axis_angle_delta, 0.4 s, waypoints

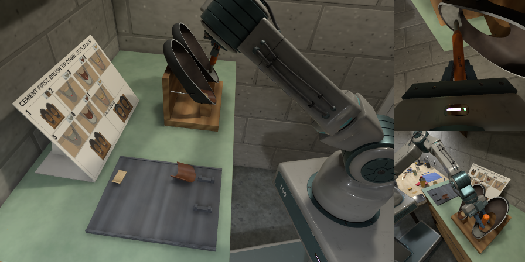R 220 -646 228, -12 -71 -70, 94 -32 16, 25. Camera 501 311 665, -17 -73 -66, -98 19 4

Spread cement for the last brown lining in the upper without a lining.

position: 0.2 -0.8 -1.9; rotation: -0.19 -0.10 0.98 0.5; gripper: 0.1
